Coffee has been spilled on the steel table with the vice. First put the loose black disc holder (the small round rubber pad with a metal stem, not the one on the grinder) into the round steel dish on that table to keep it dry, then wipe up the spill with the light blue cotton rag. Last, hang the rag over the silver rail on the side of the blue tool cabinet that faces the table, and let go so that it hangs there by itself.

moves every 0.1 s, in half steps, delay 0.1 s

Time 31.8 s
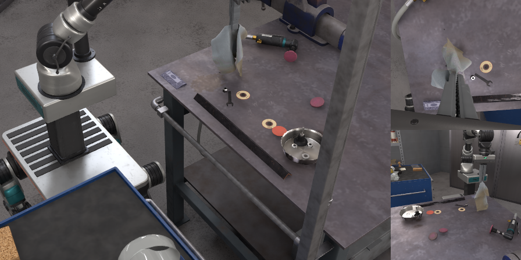C542 R535774687501600500539500408003e455697650

R448486369499514502500
R447486371499514502500
R446486370500514500500
R446486370500514500500
R447486371500514500500
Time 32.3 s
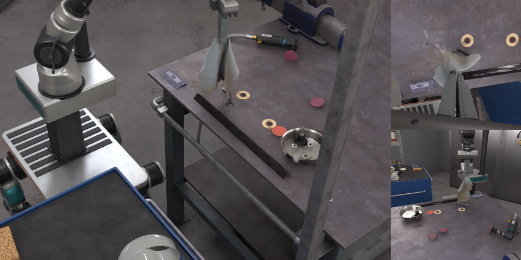C542 R526771662500600500531500405003e440684637

R451488378499512502500
R457490395499510502500
R468492421499508502500
R478494447
R490496472
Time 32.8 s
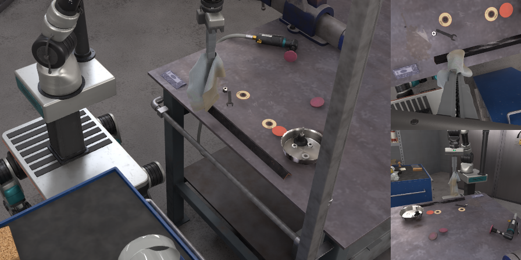C542 R514768635500600501522501402003e428678631

R495500488498502501500
hold
hold
hold
hold
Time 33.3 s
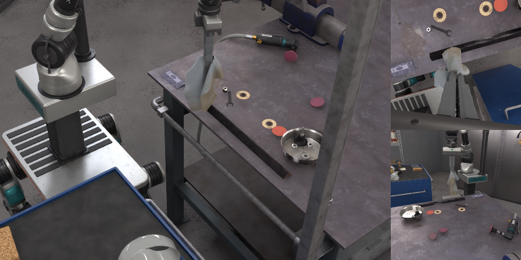C542 R513768631500600500520500402003e427678630

hold
hold
hold
hold
hold
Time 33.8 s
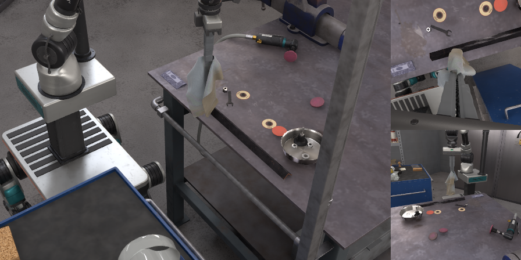C542 R513768631500600500520500402003e427678630

hold
hold
hold
hold
hold
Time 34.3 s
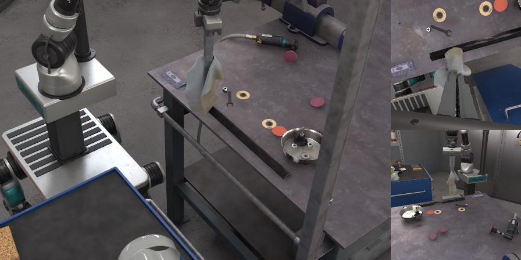C542 R513768631500600500520500402003e427678630

hold
hold
hold
hold
hold
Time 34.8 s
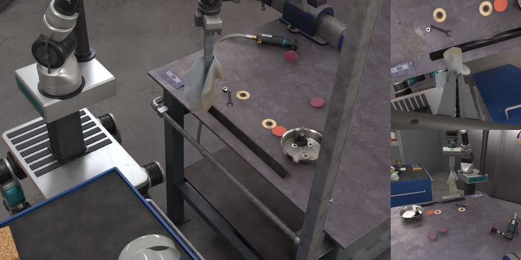C542 R513768631500600500520500402003e427678630

hold
R498502487500504500500
R497504470500510500500
R492506439500518500500
R488510415500526500500
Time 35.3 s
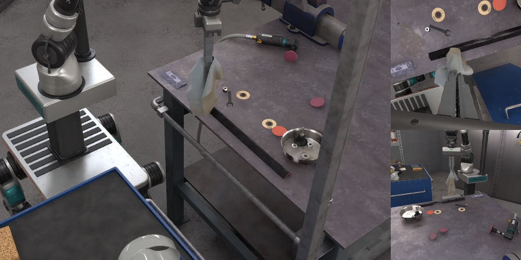C542 R513768631500600500519500402003e427677630

R483512390500534500500
R482514375501538498500
R482514369501540498500
R480516366500540500500
R480516366500542500500
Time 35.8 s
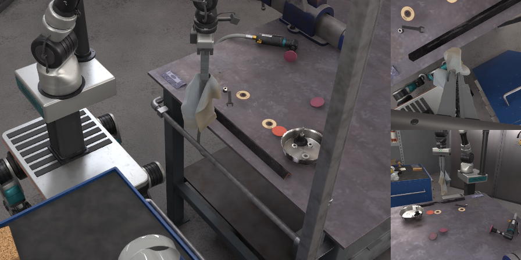C542 R510770608500600500495500400003e426678625

R480516366500542500500
R480516366498542499500
R480516366498542499500
R480516366498542499500
R478516366500542500500
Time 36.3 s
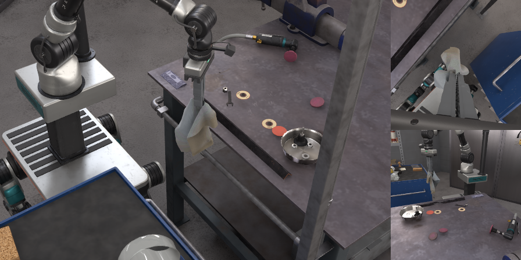C542 R506774582500600500468500405003e429680616

R478516366500540500500
R480516366500540500500
R480516366498542499500
R479516370498542499500
R478514382498544501500
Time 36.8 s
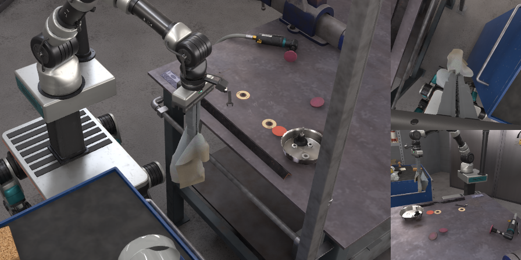C542 R501777551500600500438501421003e434687604

R475512396500542500500
R466512406500530500500
R453512406
R439514412
R428514420
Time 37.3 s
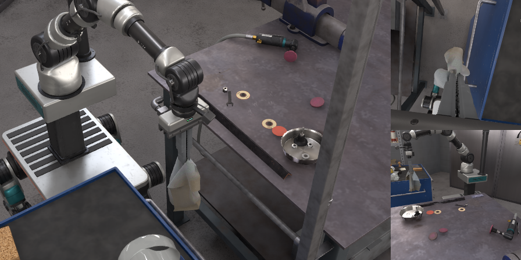C542 R495780528500600500420500440003e437696593

R424518428498500499500
R426526440
R454548465
R485568489
R506582506
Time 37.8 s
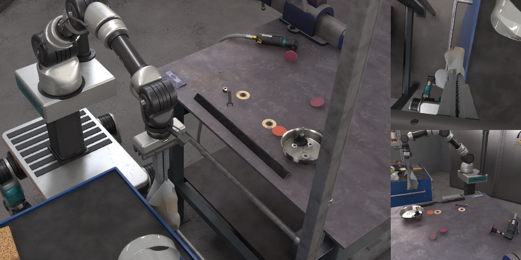C542 R480785514500600500420500440003e432697586

R512588510
R510588507
R507590504
R505590504
R503588503
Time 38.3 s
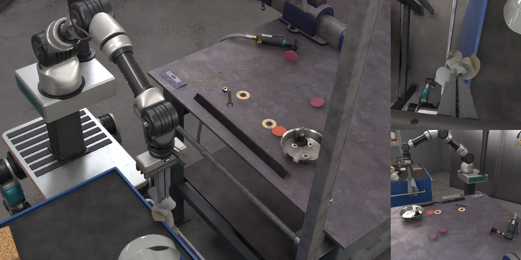C542 R482801515500600500420500440003e435702583

R503576503
R503562503
R502538501500500500500
hold
R500504500
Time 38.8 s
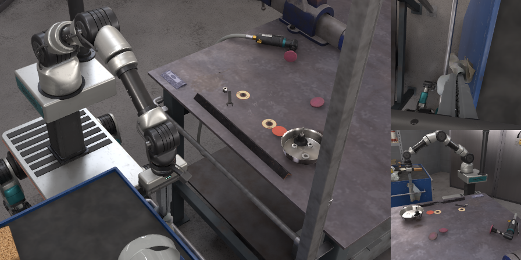C542 R482818516500600500420500440003e438707580

hold
hold
hold
hold
hold
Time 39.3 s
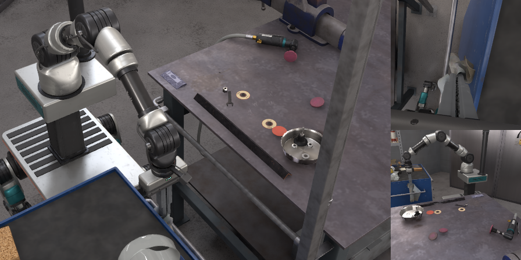C542 R482819516500600500420500440003e438707580

hold
hold
hold
hold
hold
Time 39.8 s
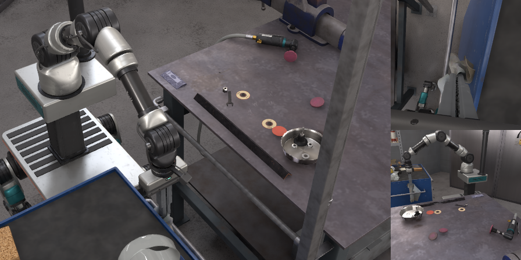C542 R482819516500600500420500440003e438707580

hold
hold
R515504511
R532508525
R549512538
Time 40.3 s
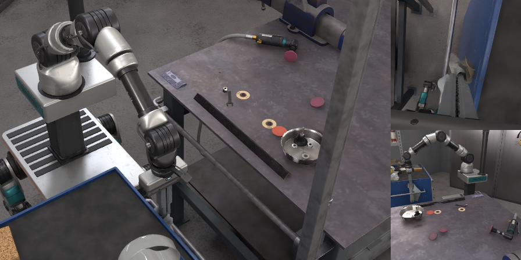C542 R483819516500600500420500440003e438707580

R554516542
R554522542
R553530539
R550540536
R544546532
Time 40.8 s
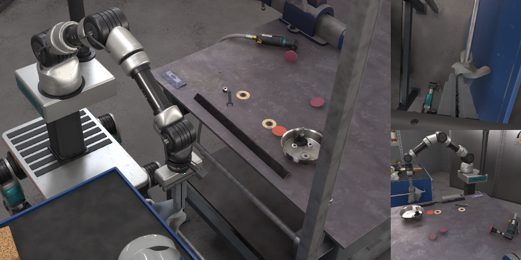C542 R493823524500600500420500440003e444710583

R537554528e534532506
R530560524e532534506
R520566517
R512570510
R500572500
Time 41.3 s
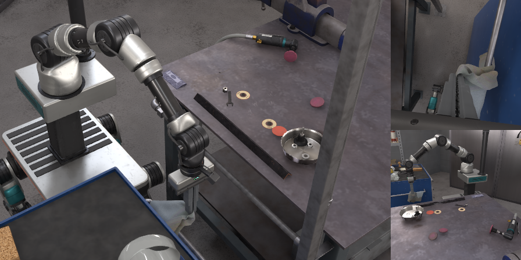C542 R501834530500600500420500440003e450716585

R492572493
R485568487
R483558486
R488538492
hold
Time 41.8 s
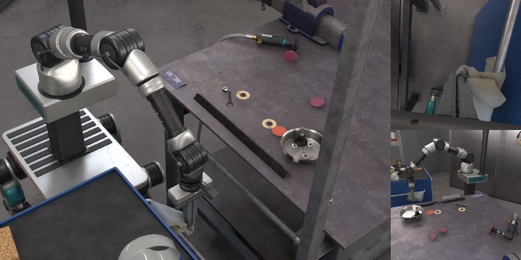C542 R500849529500600500420500440003e453725581

hold
hold
hold
hold
hold
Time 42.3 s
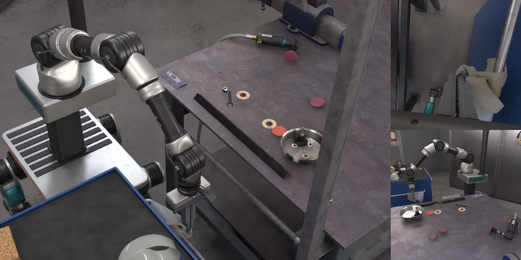C542 R499851528500600500420500440003e453726580

hold
R500500500500500500540
R500500500500500500540
R501500498500500500533
hold
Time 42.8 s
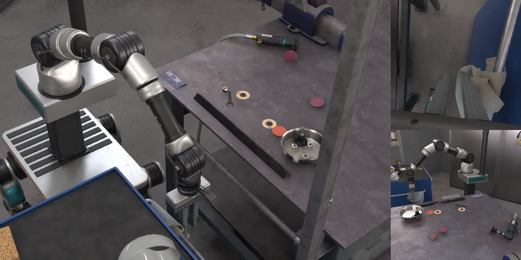C542 R499851528500600500420500440034e453726580

R503498503
R519494514
R537488528
R555480540
R561468546500500500513
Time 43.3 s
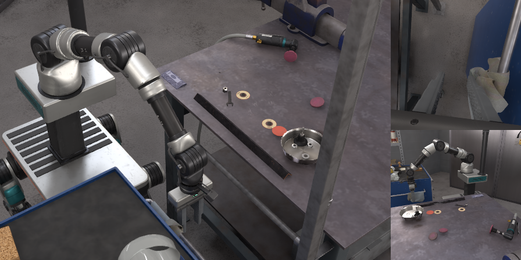C542 R501850530500600500420500440045e454726581

R558450543
R549430538500500500524
R536402526
R527382521500500500524
R520370517
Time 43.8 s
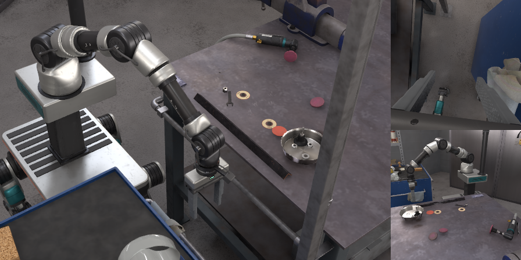C542 R512841538500600500420500440081e457721589

R518368516502500501520
R515374513
R514384510502500501507
R510410509
R508438507500500500500
